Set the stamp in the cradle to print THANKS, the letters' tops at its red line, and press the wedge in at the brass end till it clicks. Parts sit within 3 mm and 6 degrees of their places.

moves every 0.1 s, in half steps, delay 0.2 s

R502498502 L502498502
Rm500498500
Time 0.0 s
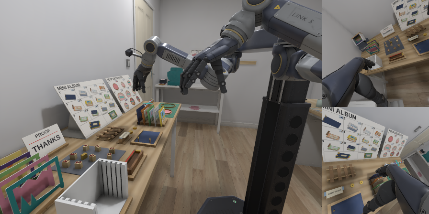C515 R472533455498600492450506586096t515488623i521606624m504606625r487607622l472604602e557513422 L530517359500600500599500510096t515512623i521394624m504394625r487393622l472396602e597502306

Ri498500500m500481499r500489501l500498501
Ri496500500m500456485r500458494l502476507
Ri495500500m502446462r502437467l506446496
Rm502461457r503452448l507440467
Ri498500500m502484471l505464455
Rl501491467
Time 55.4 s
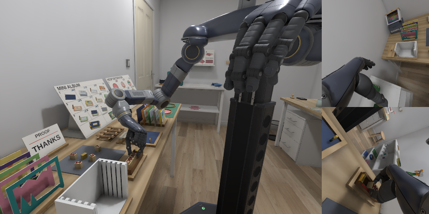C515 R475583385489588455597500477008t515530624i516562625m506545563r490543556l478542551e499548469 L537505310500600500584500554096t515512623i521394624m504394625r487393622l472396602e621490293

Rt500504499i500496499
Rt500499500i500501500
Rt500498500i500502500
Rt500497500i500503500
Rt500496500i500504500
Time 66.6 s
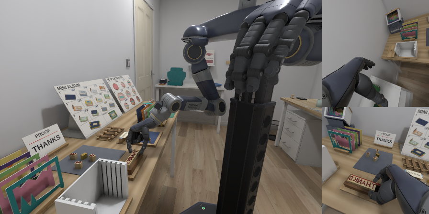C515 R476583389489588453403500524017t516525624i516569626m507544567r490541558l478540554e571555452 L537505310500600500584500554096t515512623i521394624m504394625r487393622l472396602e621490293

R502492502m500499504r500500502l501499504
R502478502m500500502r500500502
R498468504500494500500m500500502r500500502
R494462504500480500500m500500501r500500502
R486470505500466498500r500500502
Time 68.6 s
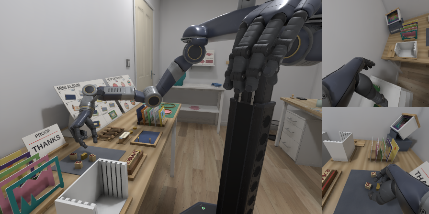C515 R427578395545586477453501412017t516524624i515570626m506543574r490540566l479539560e489542457 L537505310500600500584500554096t515512623i521394624m504394625r487393622l472396602e621490293

R498502502500496500500
hold
hold
hold
R500502500
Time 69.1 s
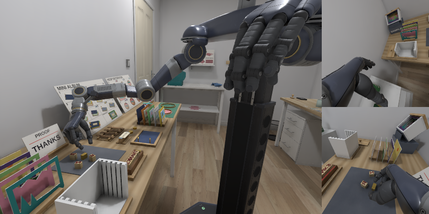C515 R424579395547586481462500407017t516524624i515570626m506543574r490540566l479539560e480533453 L537505310500600500584500554096t515512623i521394624m504394625r487393622l472396602e622490293

R495516488
R490530477500502502500
R495534482
R500528494
R502518500
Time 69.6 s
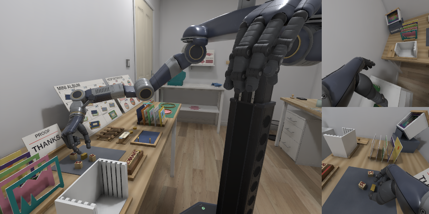C515 R422583392547586481461500408017t516524624i515570626m506543574r490540566l479539560e479532450 L537505310500600500584500554096t515512623i521394624m504394625r487393622l472396602e621490293

R502510504
hold
hold
hold
hold
hold
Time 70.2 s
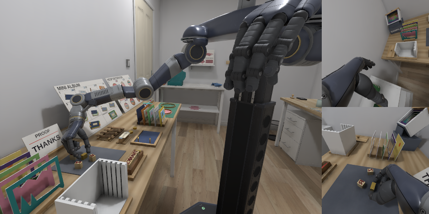C515 R422588391546587481461500408017t516524624i515570626m506543574r490540566l479539560e478531448 L537505310500600500584500554096t515512623i521394624m504394625r487393622l472396602e621490293

R504498500
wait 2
R502498502
hold
Rt500504500i500495500
Rt500505500i500494500
Ri500494500
Rt499504500i500494500
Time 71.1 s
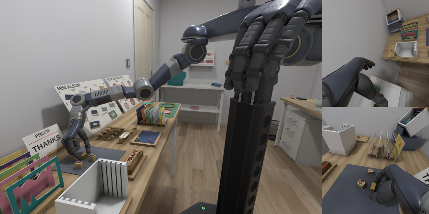C515 R422588391546587481461500408014t516526624i515567626m506543574r490540566l479539560e478531448 L537505310500600500584500554096t515512623i521394624m504394625r487393622l472396602e621490293

Rt499504500
Rt500502499i501495498
Rt501509497i502489496m500500498r500501498l500501498
Rt502515495i503484494m500500497r500500497l501500497
R502496502t502518494i502484494m500500497r500500497l501500497
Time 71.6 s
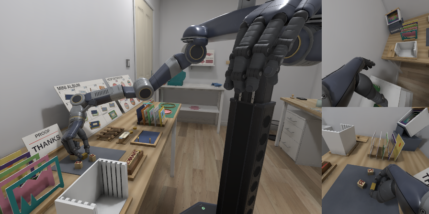C515 R422588391546587481461500408009t515529625i516562626m506543574r490540566l479539560e478531448 L537505310500600500584500554096t515512623i521394624m504394625r487393622l472396602e621490293

R502486502m500500497r500500497l501500497
R504472502500502500500t502517495m500500497r500500497
R506458504500514500500m500500497r500500497l500500498e518526529
R510452503500528500500m500500497r500500497l500500498e537544542
R522464505500538500500
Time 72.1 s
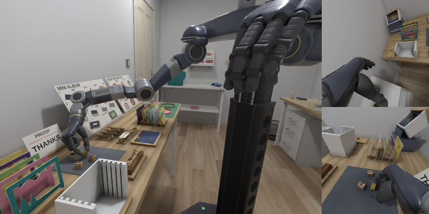C515 R422584391546587480459500409008t515530624i515561625m506544569r490540561l479539555e479532450 L537505310500600500584500554096t515512623i521394624m504394625r487393622l472396602e621490293

R534480506500546500500m500500497r500501497l500501498
R550488505498550500500
R568486502498550500500m500500497
R582482501500550500500m500501498r499501499l500501499
R596482502500552500500
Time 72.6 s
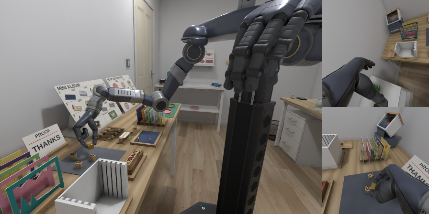C515 R429578392535587465429500429008t515530624i515561625m507544565r490541558l479540552e498549460 L537505310500600500584500554096t515512623i521394624m504394625r487393622l472396602e621490293

R606484501500556500500
R610488501500558500500i503484495m500500499r500501499l500501499
R608492501500556498500
R602496502500556498500
R592500502502554500500
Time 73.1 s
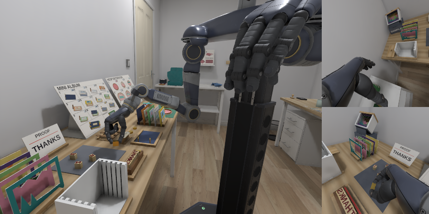C515 R458574392509587451402500481008t515530624i516562625m507545563r490542556l478542551e539562455 L537505310500600500584500554096t515512623i521394624m504394625r487393622l472396602e621490293

R574500501502546500500e602466492
R550504501500534500500e568472494
R524516500e532484502
R508520499e508494507
R500514502
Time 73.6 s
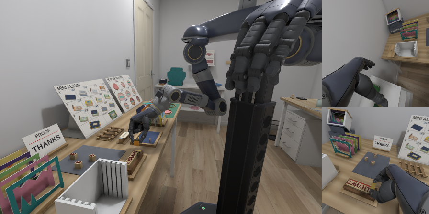C515 R477574393489586451403500523008t515530624i516562626m507545562r490542556l478542551e572554452 L537505310500600500584500554096t515512623i521394624m504394625r487393622l472396602e621490293

hold
hold
hold
hold
hold
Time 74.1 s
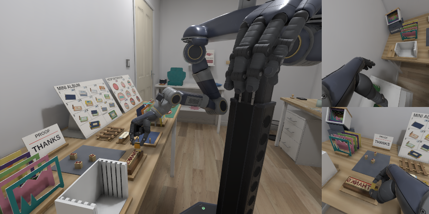C515 R477576393489587451403500522008t515530624i516562626m507545562r490542556l478542551e573553453 L537505310500600500584500554096t515512623i521394624m504394625r487393622l472396602e621490293

R498500504500502500500
Rt503516495r500501500
hold
R500498502
hold
R500502502
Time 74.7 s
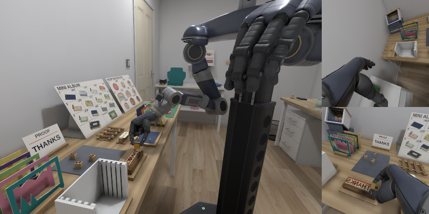C515 R477576393489587452403500523008t516530624i516562626m507545562r490543556l478542551e573554453 L537505310500600500584500554096t515512623i521394624m504394625r487393622l472396602e621490293

R500510504
R500518506
R500518504
R500514502
R500510500
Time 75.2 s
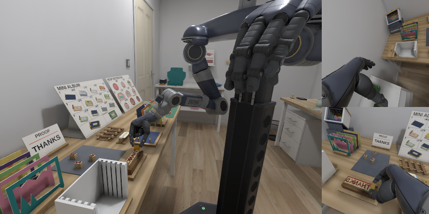C515 R476578393489587452403500523008t516530624i516562626m507545562r490543556l478542551e574553453 L537505310500600500584500554096t515512623i521394624m504394625r487393622l472396602e621490293

R500510500
R500510502
R500508504e495502508
hold
hold
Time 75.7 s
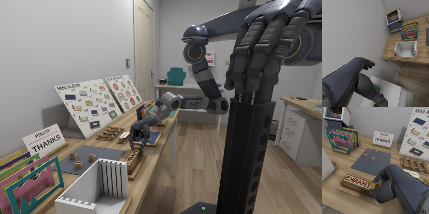C515 R476582393489587452403500523008t517530624i516562626m507545562r490543556l478542551e574553453 L537505310500600500584500554096t515512623i521394624m504394625r487393622l472396602e621490293

R500500502t502515496i502485495
Rt501507498i501493498
Rt500499500i500501500
Rt500498500i500502500
Rt500497500i500503500
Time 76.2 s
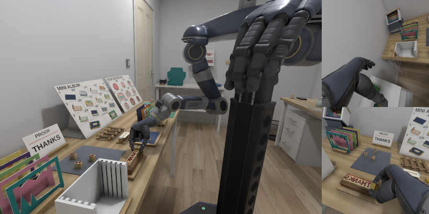C515 R476583393489587452403500523009t517530624i516562626m507545562r490543556l478542551e574553454 L537505310500600500584500554096t515512623i521394624m504394625r487393622l472396602e621490293

Rt500497500i500503500
Rt500495500i500506500m500499504r500499502l500499501
Rt499497500i499505500m500499506r500498506l501498505
Rm500500506r500499505l500498504
Rm500500506r500499503l501498504
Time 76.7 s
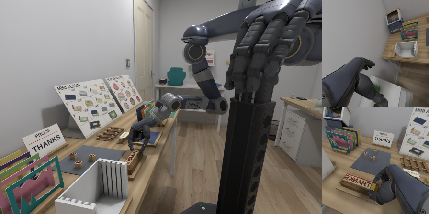C515 R476583393489587452403500523017t516524624i516568626m507544565r490542557l478541551e574553454 L537505310500600500584500554096t515512623i521394624m504394625r487393622l472396602e621490293

Rm500500505r500500502l501498503
R500490502m500499503r500500502
R500478502m499500502r500500502l500500502
R504476500510498497500r500500502
R510482495524498492500r500500502
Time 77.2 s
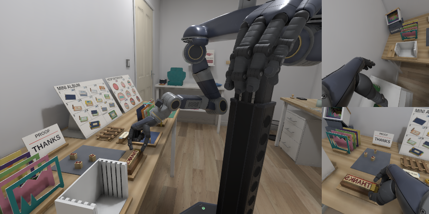C515 R476581393489587452403500523018t516523624i515570626m507543573r490541563l479538557e573553454 L537505310500600500584500554096t515512623i521394624m504394625r487393622l472396602e621490293

R512488493532500492500m500500501l500501501
R511492491532500492500r500499501
R513496491532500492500r500499501
R514500493534498492500
R514504493533498490500
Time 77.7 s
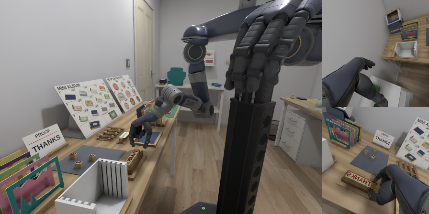C515 R479578392493595471403500523018t516523624i515571626m506543574r490541565l478539559e558559455 L537505310500600500584500554096t515512623i521394624m504394625r487393622l472396602e621490293

R512506495533500490500
R508502497524500492500
hold
hold
hold
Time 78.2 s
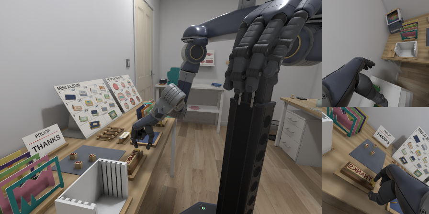C515 R482579391500600500403500523018t516523624i515571626m506543574r490540566l478539559e523560455 L537505310500600500584500554096t515512623i521394624m504394625r487393622l472396602e621490293

R502506502
R500514500
R500516500
R500514502
R502520504
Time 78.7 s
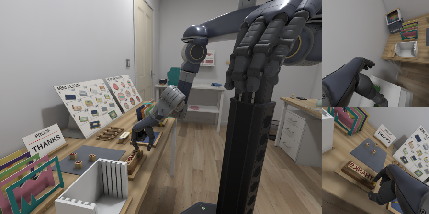C515 R482580390500600500403500522018t516523624i515570626m506543574r490540566l478539559e524560455 L537505310500600500584500554096t515512623i521394624m504394625r487393622l472396602e621490293

R504524504i499500500
R504524502
Ri499502500
R506522502i499503501
hold
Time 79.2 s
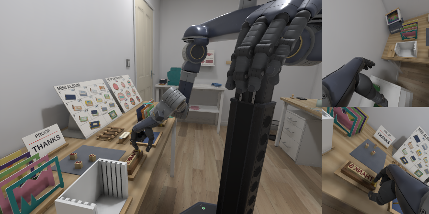C515 R481581390497600499403498523017t516523624i515568624m506543574r490540566l478539559e526560455 L537505310500600500584500554096t515512623i521394624m504394625r487393622l472396602e621490293

Ri499504502
R506510504i500505502
R506500504i500505502
R504492502i500504502
R500486502e480496499
R490488507i500499500e484496501
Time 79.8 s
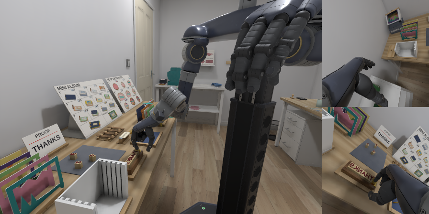C515 R482581390499600500403499522018t516523624i515570625m506543574r490540566l478539559e525560455 L537505310500600500584500554096t515512623i521394624m504394625r487393622l472396602e621490293

R481494509i500497499e490496503
R477502510e494498504
R476510508
R486516505
R496516502
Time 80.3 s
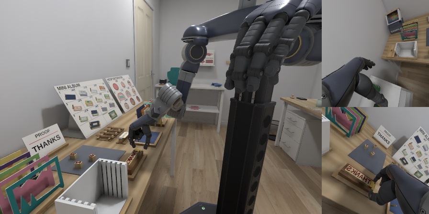C515 R478579391500600500403500522018t516523624i515571626m506543574r490540566l478539559e521560455 L537505310500600500584500554096t515512623i521394624m504394625r487393622l472396602e621490293

R500512504
R502506504
R502502502
hold
hold
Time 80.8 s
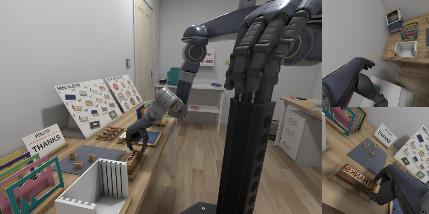C515 R477582392500600500403500522018t516523624i515570626m506543574r490540566l478539559e524560456 L537505310500600500584500554096t515512623i521394624m504394625r487393622l472396602e621490293

R500500502
Rt500503500i500494499
Rt500504500
Rt499504500i500495500
Rt499503500i500496500
Rt500503500i500496500
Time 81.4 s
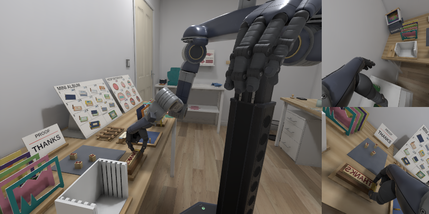C515 R477583392500600500403500522013t516526624i515566625m506543574r490540566l478539559e524560456 L537505310500600500584500554096t515512623i521394624m504394625r487393622l472396602e621490293

Rt500504500i499500500
Rt500504500i500501500
Rt500502499i500496499
Rt500505498i501491498m500500497r500500497l501500498
Rt501505498
Rt501506498m500500497r500500497l501500497
R502496502m500500497r500500497
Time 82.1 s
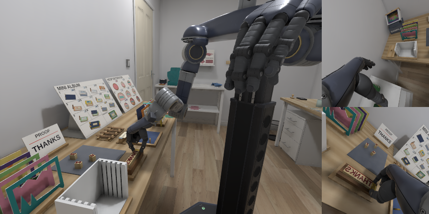C515 R477583392500600500403500522009t515530624i515564625m506543574r490540566l478539559e524560456 L537505310500600500584500554096t515512623i521394624m504394625r487393622l472396602e621490293

R502492502m500500497r500500497l500500498
Rm500500497r500500497l500500498
hold
Rt500506499m500500497r500501498l500501498
hold
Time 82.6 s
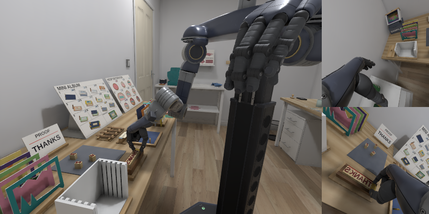C515 R477582392500600500403500522008t515530624i515562625m506543568r490540560l479539555e523560456 L537505310500600500584500554096t515512623i521394624m504394625r487393622l472396602e621490293

hold
R500502502t501505499i501496499m500501499
R500506502t500501500i500499500m500501500
Rt500499500i500501500m500500501
R502502502t500497500i500501500
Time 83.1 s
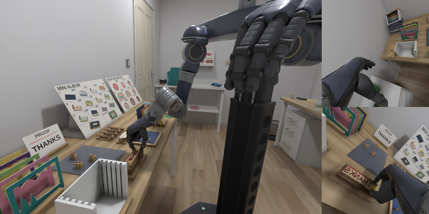C515 R477582392500600500403500522007t515530624i515562625m506544566r491541558l479540553e523560456 L537505310500600500584500554096t515512623i521394624m504394625r487393622l472396602e621490293

R502488502t500496500i500502500
R502474502500498502500t500495500i500503500
R504462504501494508500t500488500i500513499m500499503r500500503l500499503
R506458506503490516500t500480501i500520500m500498504r500499504l500499504
R512468507503484522500t500480501i500521500m500500506l500499502e535506512
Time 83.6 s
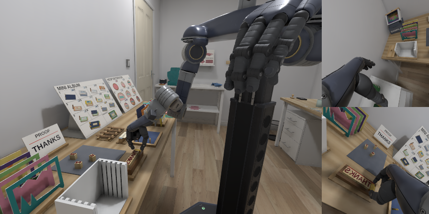C515 R477580392500600500402500522014t515526624i515566626m506544566r491541558l479540553e522560456 L537505310500600500584500554096t515512623i521394624m504394625r487393622l472396602e621490293

R520478505504480526500t500487500r500500502l500500502e593512510
R526478504500482526500m500501503r500500502e652508494
R529478512502484524500e670492493
R531480520504484524500m500500501r500500502l500500502e655474506
R533478520502482526500e636458525
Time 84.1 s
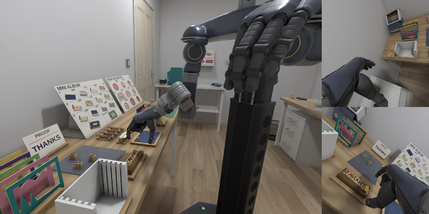C515 R480571392480598500402480507048t515504624i515590626m506543573r491540563l478539557e541562457 L537505310500600500584500554096t515512623i521394624m504394625r487393622l472396602e621490293

R535478520500480526500r499500502
R529480518500484524500l501500501
R521486515499488518500
R510494507
R502500502500498502500
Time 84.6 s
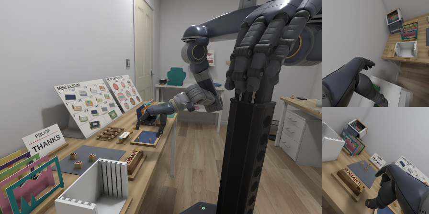C515 R488565397458591496410458491049t515503624i515590626m506543574r490540566l478539559e574551465 L537505310500600500584500554096t515512623i521394624m504394625r487393622l472396602e621490293

R500500502
hold
hold
hold
hold
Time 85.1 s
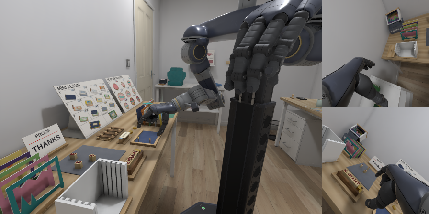C515 R489564398455589495412455488049t515503624i515590626m506543574r490540566l479539560e577549469 L537505310500600500584500554096t515512623i521394624m504394625r487393622l472396602e621490293

hold
R500500502
hold
hold
hold
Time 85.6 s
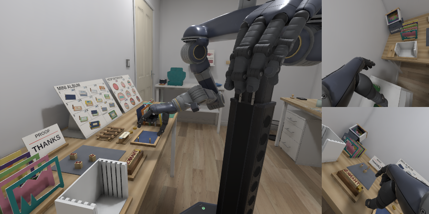C515 R489564398455589495411455488049t515503624i515590626m506543574r490540566l479539560e576549469 L537505310500600500584500554096t515512623i521394624m504394625r487393622l472396602e621490293

hold
hold
hold
hold
hold
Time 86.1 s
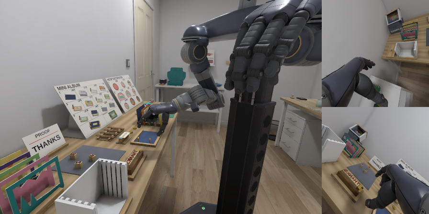C515 R489564398455589495411455488049t515503624i515590626m506543574r490540566l479539560e576549468 L537505310500600500584500554096t515512623i521394624m504394625r487393622l472396602e621490293

done
